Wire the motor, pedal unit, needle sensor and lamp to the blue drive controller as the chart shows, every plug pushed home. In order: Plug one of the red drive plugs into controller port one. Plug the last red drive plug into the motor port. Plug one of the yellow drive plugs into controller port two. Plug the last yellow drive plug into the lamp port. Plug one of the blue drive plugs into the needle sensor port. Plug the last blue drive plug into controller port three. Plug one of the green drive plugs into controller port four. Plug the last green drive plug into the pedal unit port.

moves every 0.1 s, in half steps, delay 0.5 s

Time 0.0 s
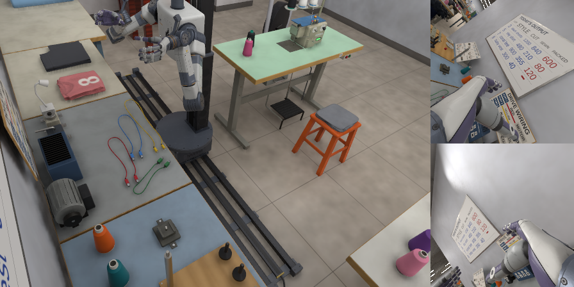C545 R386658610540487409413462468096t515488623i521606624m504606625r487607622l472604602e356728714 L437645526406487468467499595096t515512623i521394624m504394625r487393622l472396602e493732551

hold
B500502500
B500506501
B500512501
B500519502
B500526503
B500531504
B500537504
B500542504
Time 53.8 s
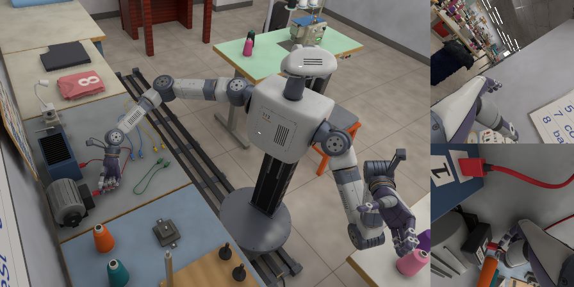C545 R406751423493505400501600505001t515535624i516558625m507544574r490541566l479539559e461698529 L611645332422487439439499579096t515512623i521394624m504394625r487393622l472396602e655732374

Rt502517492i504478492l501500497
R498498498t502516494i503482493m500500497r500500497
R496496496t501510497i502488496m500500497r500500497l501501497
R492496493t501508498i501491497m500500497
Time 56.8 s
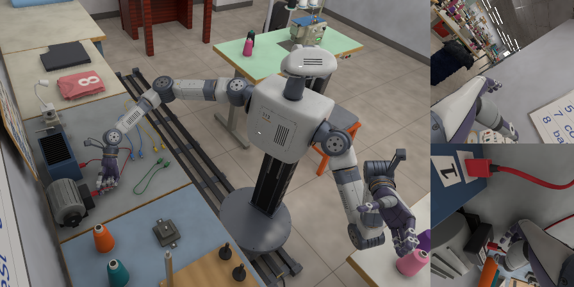C545 R405750422494506400502600506014t515526624i515567625m507544573r490541564l479539559e460698528 L611645332422487439439499579096t515512623i521394624m504394625r487393622l472396602e655732374

R530464530520488526500
R529460518522486530500
R529460514524486530500
R529460514524486530500
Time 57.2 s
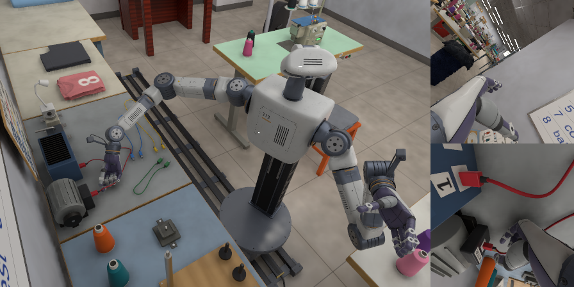C545 R407749430495507400500600507013t515527625i515567625m507544574r490540566l479539560e462695537 L611645332421487440439499579096t515512623i521394624m504394625r487393622l472396602e655732374

R529460516524488530500
R529460514524486530500
R529460514522486530500
R529460514522486530500
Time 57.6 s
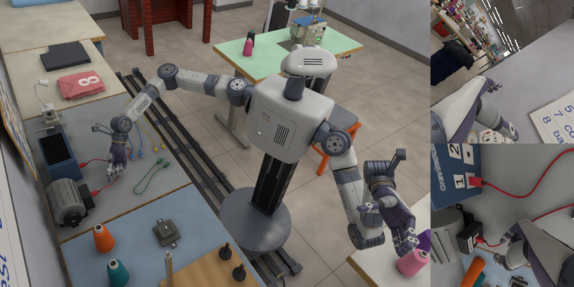C545 R414743436501520402481596520013t515527625i515567625m507544574r490540566l479539560e465689544 L611645332422487439439499579096t515512623i521394624m504394625r487393622l472396602e655732374

R531460514522486530500
R531462512524486528500
R529462512522488528500
R525468510520490524500
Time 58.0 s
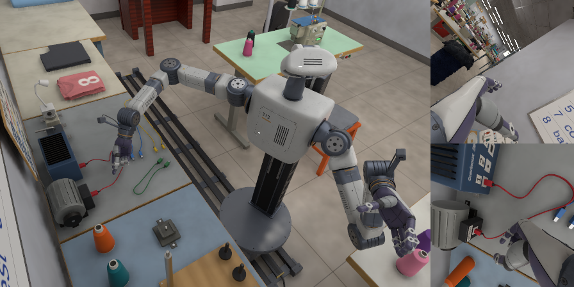C545 R419736439503535406462587531013t515527625i515567625m507544574r490540566l479539560e466686548 L611645332422487439439499579096t515512623i521394624m504394625r487393622l472396602e655732374

R519474507515490519500
R512486505509494511500
R506494502
hold
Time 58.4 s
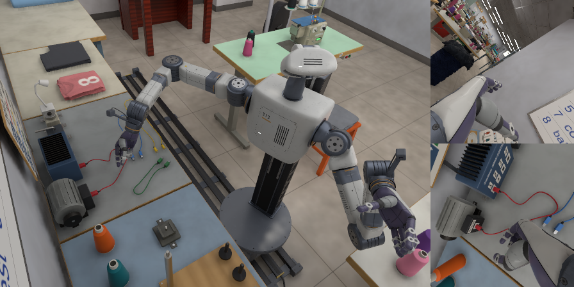C545 R426728442503552415440569540013t515527625i515567625m507544574r490540566l479539560e468684551 L611645332422487439439499579096t515512623i521394624m504394625r487393622l472396602e655732374

hold
hold
Rt500499500i500502501
Rt500491501i499511502
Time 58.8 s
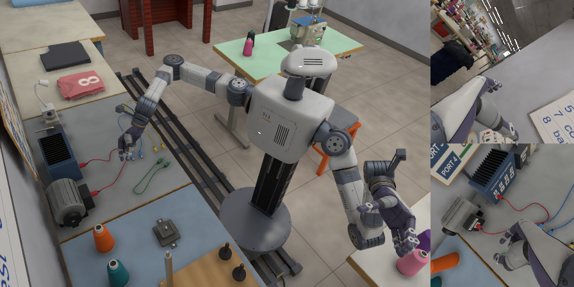C545 R429724444501560420431558543013t515527625i515567625m507544574r490540566l479539560e468683551 L611645332422487439439499579096t515512623i521394624m504394625r487393622l472396602e655732374

Rt500477502i499525502
Rt500468500i500532499
Rt500470497i501527496
hold
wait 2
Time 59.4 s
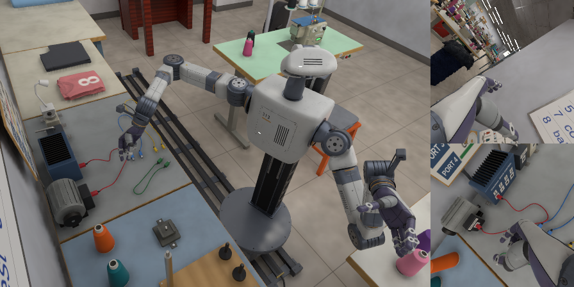C545 R429724444501560420431558543022t515522625i515574627m507544574r490540566l479539560e468683551 L611645332422487439439499579096t515512623i521394624m504394625r487393622l472396602e655732374

hold
R505504510502492504500t500515501i500489502
R512508523505486508500t500516500
R516510533507480513500t500515497i500487500
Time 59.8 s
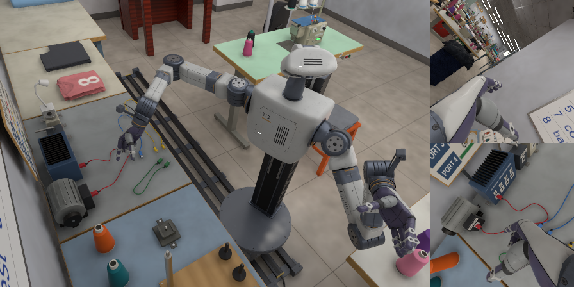C545 R429724444501560420431558543070t515490624i515605624m507544574r490540566l479539560e468683551 L611645332422487439439499579096t515512623i521394624m504394625r487393622l472396602e655732374

R519510538507476513500t500510492i500489493
R523512542509474515500t501512484i500489488
R527512546509472515500i501489483
R526512550509468517500t501511490i501490488e540492549
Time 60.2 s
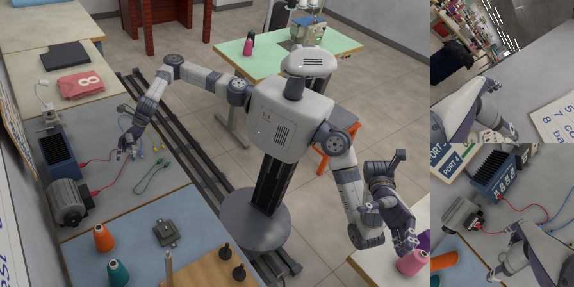C545 R430724445502560420428557541061t515496624i515599625m507544574r490540566l479539560e469683552 L611645332421487439439499579096t515512623i521394624m504394625r487393622l472396602e656732374

R526514552511466517500t501510496i501490494e542494549
R528514552511466519500i501490499e547494548
R528514550511468519500t500502500i500495500
R528514550511468517500i501495500
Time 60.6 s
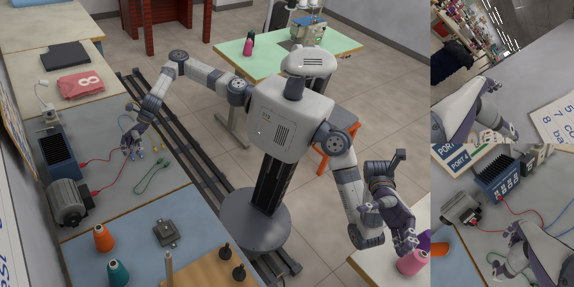C545 R435727454510566426416546529033t516515610i516581614m507544574r490540566l479539560e476681562 L611645332421487440439499579096t515512623i521394624m504394625r487393622l472396602e655732374

R528514550511468517500t500499500
R528514550511468517500t500503500
R528516550511468517500t501504500
R528514550509466517500t500502499i500497499l500500499
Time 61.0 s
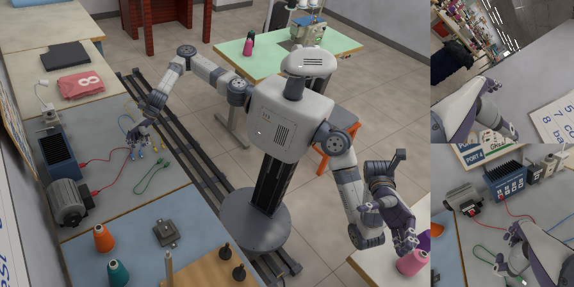C545 R441730465517573434406533512018t517524606i517569608m507544574r490540566l479539560e485680572 L611645332421487440439499579096t515512623i521394624m504394625r487393622l472396602e655732374

R528514550511466519500t501502500i499500500l500499500e554484532
R530514550511468519500t500502499i500497499r500500499l500500499
R530514550511468517500t500501500i500502500r500501500l501500500
R530516550511468517500
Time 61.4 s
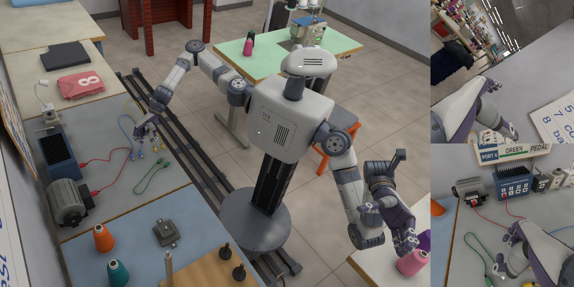C545 R447733475522580444403521492015t517525607i518566608m507544574r490540566l479539560e495676579 L611645332421487440439499579096t515512623i521394624m504394625r487393622l472396602e656732374

R530516548511466517500i500502501r500500501
R530526550511466519500e547482516
R528540548511468517500e539490513
R520558534507478513500
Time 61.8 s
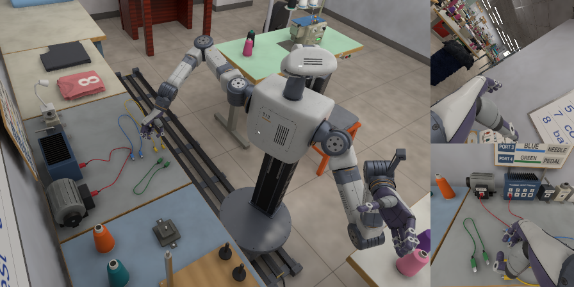C545 R452736485523586454404511474012t517528606i518565607m507544574r490540565l478539559e503674584 L611645332421487439439499579096t515512623i521394624m504394625r487393622l472396602e655732374

R511570519504488506500
R504564506
R500550502
R500526500
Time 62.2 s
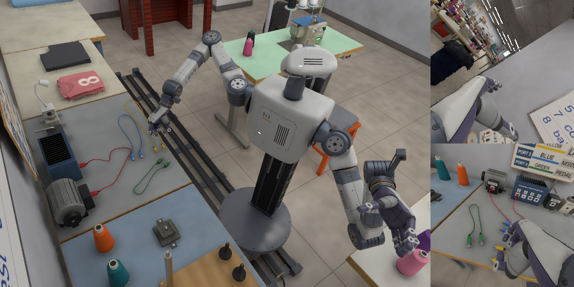C545 R459742497520592467413502451013t517527606i518567608m507544574r490540566l479539559e515668588 L611645332421487439439499579096t515512623i521394624m504394625r487393622l472396602e655732374

hold
hold
hold
hold
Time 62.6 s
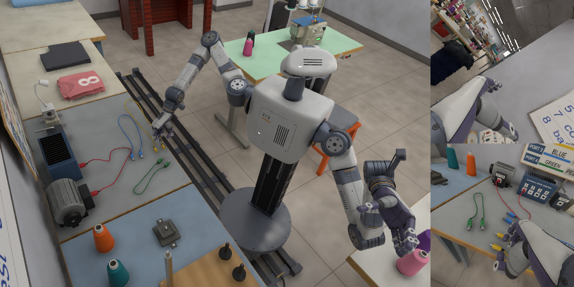C545 R460754499520593470416500446013t517527606i518567608m507544574r490540566l479539559e511670587 L611645332421487440439499579096t515512623i521394624m504394625r487393622l472396602e656732374

R495510492
R489520483500498500500
R489530481
R491530487
R496528496
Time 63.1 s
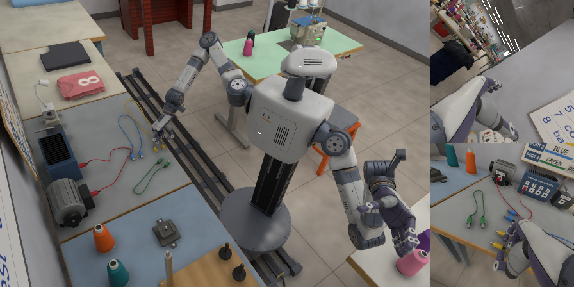C545 R460755499519593470416500446013t517527606i518567608m507544574r490540566l479539559e511670587 L611645332422487439439499579096t515512623i521394624m504394625r487393622l472396602e656732374

R500522500
hold
Rt500505500i500496501
Ri500497501
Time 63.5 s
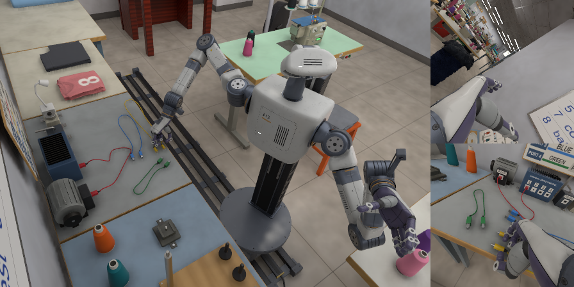C545 R459759497520593470416500445013t517527606i518567608m507544574r490540566l479539559e507673586 L611645332421487439439499579096t515512623i521394624m504394625r487393622l472396602e656732374

Ri500497501
R502516502t500502500i500497501
Rt500502500i500497501
Ri499498502
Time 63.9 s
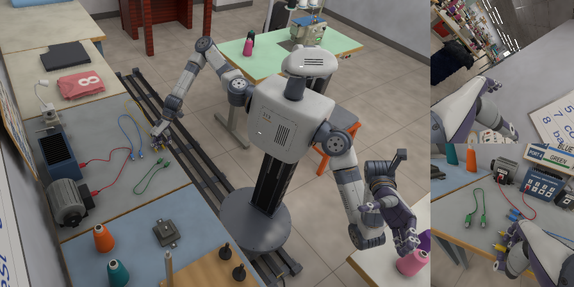C545 R458761496518593469416498446013t517527606i518566607m507544574r490540566l479539559e506675585 L612645332422487439439499579096t515512623i521394624m504394625r487393622l472396602e656732374

Rt500503500i500496501
Rt500500499i500499500
Rt501504498i501496497m500500498r500500498l500500498
Rt501507496i502493495m500500497r500500497
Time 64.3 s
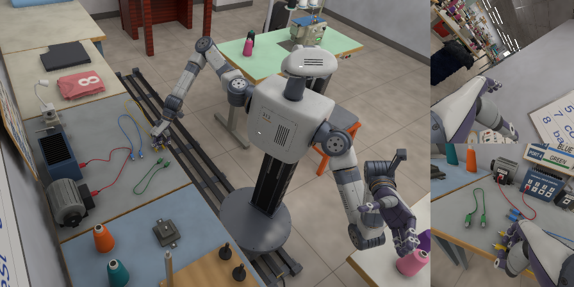C545 R459762496518593469416498445004t517533606i519559606m507544574r490540566l479539559e505676585 L611645332422487439439499579096t515512623i521394624m504394625r487393622l472396602e656732374

R500498500t501505498i501495497m500500497r500500497l500500497
R500488500t500501499i500498499m500500497r500500497
R500474500t500501500m500500497r500500497l501500498e512492505
R500456500m500500497r500500497l501501498
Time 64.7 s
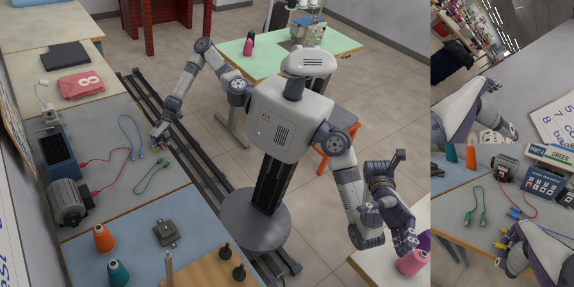C545 R458763496519593470416500446003t517533606i518558608m507544574r490540566l479539559e505676585 L611645332422487439439499579096t515512623i521394624m504394625r487393622l472396602e656732374

R500444500t500503500i501496499m500500497r500500497l500501498
R502442500
R500446500t500504499m500500497r500501498l500500498
R500468500
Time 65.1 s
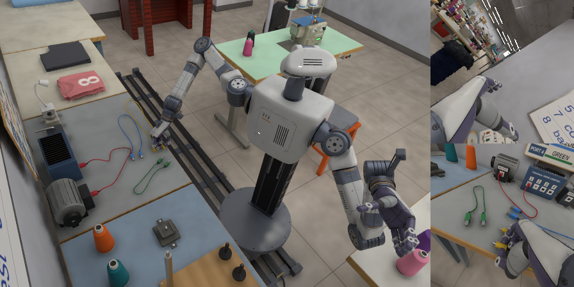C545 R458762496520593470416500445002t518534605i519557607m507544570r490540563l479539557e505675585 L611645332422487439439499579096t515512623i521394624m504394625r487393622l472396602e656732374

R500488500
Ri500496498m500501499r500501499l500501499
hold
hold
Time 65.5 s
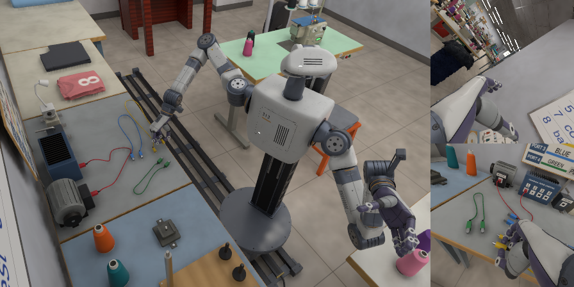C545 R458752496520593470416500446002t517534606i519557607m507544567r490540560l479540554e509671586 L611645332422487439439499579096t515512623i521394624m504394625r487393622l472396602e656732374

Rr499501499
R498500498t501505498i501495498
R488500495500508498500t501506497i501494497m500500499l500501499
R475498492500516496500r500501499
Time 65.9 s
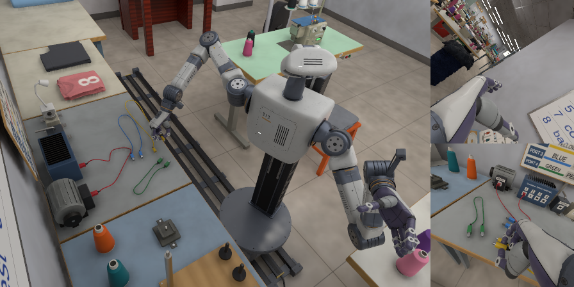C545 R458748496520593470416500445002t517534606i519557608m507544564r490541558l479541552e511669587 L611645332422487439439499579096t515512623i521394624m504394625r487393622l472396602e655732374

R465498489500522494500t501507497i501494497e480526495
R461498487498526494500r500501499
R455500485499530492500
R449500484499534490500
R445498480499538490500
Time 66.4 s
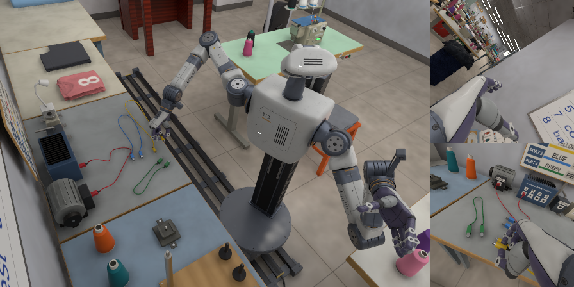C545 R458748496520593470415501447002t517534606i518557608m507545564r490542557l478541552e510670586 L611645332422487439439499579096t515512623i521394624m504394625r487393622l472396602e655732374

R443498480501538490500
R443496480501538490500
R443498482499538490500
R443498482499538492500
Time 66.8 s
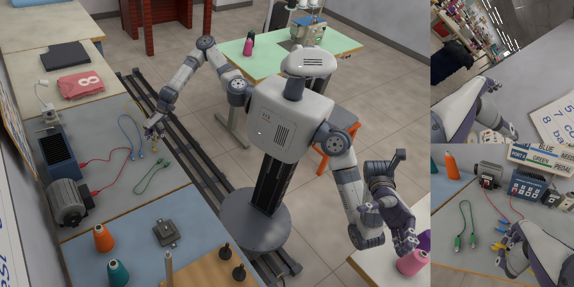C545 R450748493519592466408505462002t517535606i518557608m507545563r490543556l478542551e505674585 L611645332421487440439499579096t515512623i521394624m504394625r487393622l472396602e655732374

R445498480499538492500
R445498480501538490500i502493496
R445498480501538490500i501494497
R445498480499538490500
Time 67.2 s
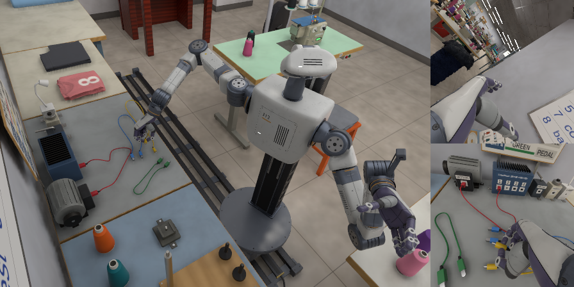C545 R439748489516591461402512487002t517535606i518557608m507545563r490543556l478542551e496678580 L611645332422487439439499579096t515512623i521394624m504394625r487393622l472396602e656732374

R443498480499538490500
R443498480499538490500
R445500480501536490500
R445500480501536490500
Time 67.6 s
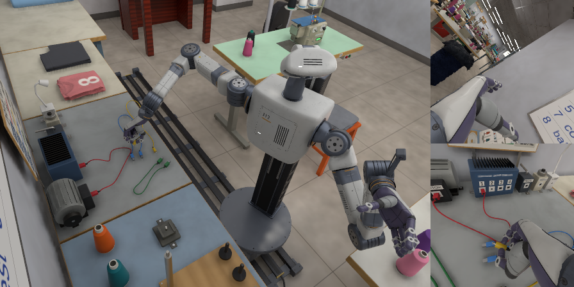C545 R427747485511589456403519513002t517535606i519557608m507545563r490543556l478542551e487681573 L611645332422487439439499579096t515512623i521394624m504394625r487393622l472396602e656732374

R443498480499538490500
R443498480499538490500
R443498480499538490500
R445498480501538490500i502493496e463498437
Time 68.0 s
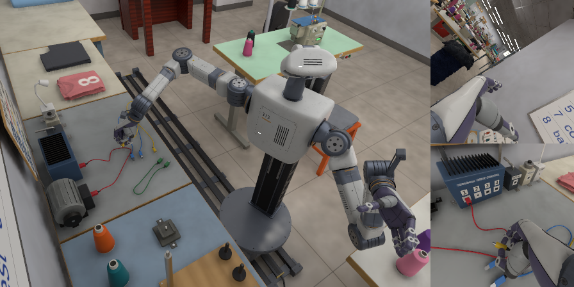C545 R416747481506588453411526538002t517535606i518557608m507545563r490543556l478542551e478682564 L611645332422487439439499579096t515512623i521394624m504394625r487393622l472396602e656732374

R446500478501538490500i501494497
R438504473499536492500
R434514469499532492500
R436522467500522494500
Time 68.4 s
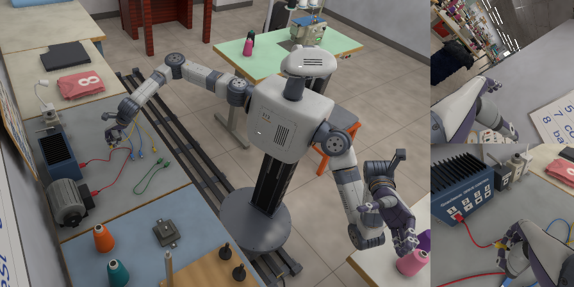C545 R403746476499588452428533561002t517535606i518557608m507545563r490543556l478542551e468684550 L611645332422487439439499579096t515512623i521394624m504394625r487393622l472396602e656732374

R442528466t501508496i502492496
R454528472500504500500t501509495i502491495
R465524479t501511495i502490494
R479514488t501512494i501489493
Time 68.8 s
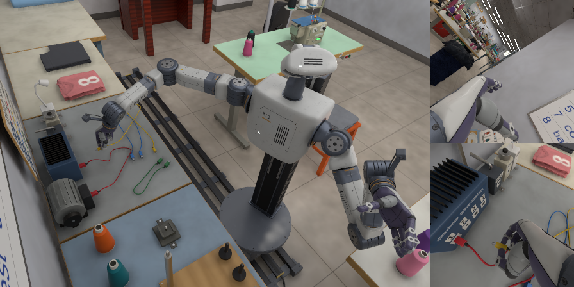C545 R391747472493588452448538577002t517535606i518557608m507545563r490543556l478542551e461685535 L611645332422487439439499579096t515512623i521394624m504394625r487393622l472396602e655732374

Rt501508496i501492495m500500499
Rt501506498i501494497
hold
hold
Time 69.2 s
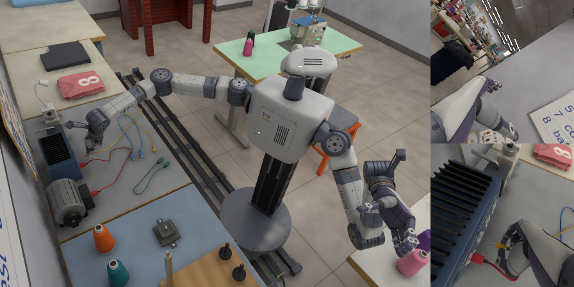C545 R380752466492588453456539581001t517535606i519557608m507545563r490543556l478542551e458688520 L611645332422487439439499579096t515512623i521394624m504394625r487393622l472396602e655732374

R492498495500504502500
R486498493500508502500
R487498491
R490498493
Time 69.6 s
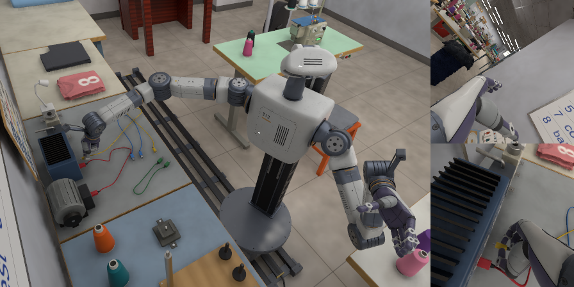C545 R378753465492588453456539581001t517535606i519557608m507545562r490543556l478542551e457688519 L611645332422487439439499579096t515512623i521394624m504394625r487393622l472396602e655732374

R492500495
R492500495
R494500498500502500500
R494500496
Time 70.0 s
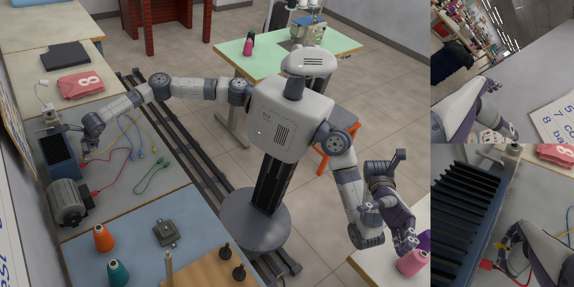C545 R376753464489588453458539582001t517535607i518557608m507545562r490543556l478542551e457688516 L611645332422487439439499579096t515512623i521394624m504394625r487393622l472396602e655732374

R494500494500504500500t502508496i501492496
R494500494t503509495i502491495
R494500494t503511495i502490494
Rt503512494i502489493
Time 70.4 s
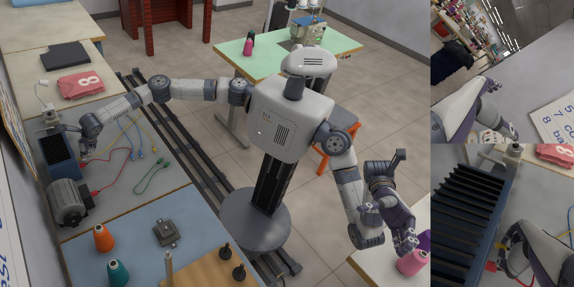C545 R375753463489588453458539582001t517535607i518557608m507545562r490543556l478542551e457689514 L611645332422487439439499579096t515512623i521394624m504394625r487393622l472396602e655732374

Rt504513493i503487492
hold
hold
R492502493502502498500t504519489i504482488m500500501
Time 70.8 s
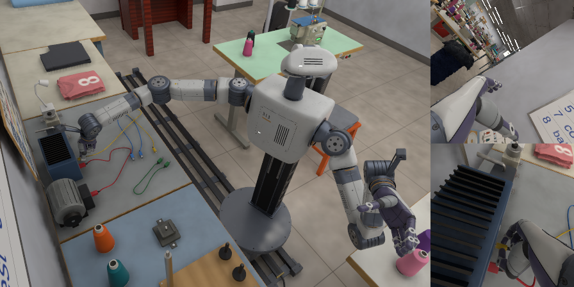C545 R374753463488588453460539583001t516535606i518557608m507545562r490543556l478542551e457689512 L611645332422487439439499579096t515512623i521394624m504394625r487393622l472396602e655732374

R491500489502504498500t505521487i505481486
R487500487502504498500i505480486
R485500485
R485500485498502500500
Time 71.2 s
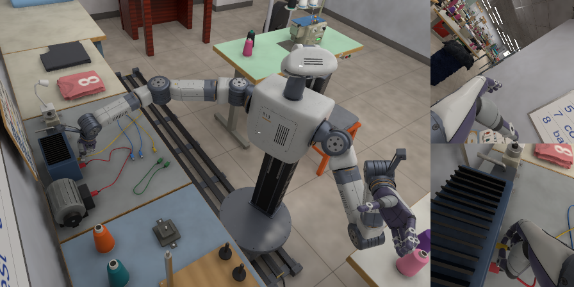C545 R374753462488588453460539583001t516535606i518557607m507545562r490543556l478542551e457689512 L611645332422487439439499579096t515512623i521394624m504394625r487393622l472396602e655732374

R487502487
Rt506521487
hold
hold
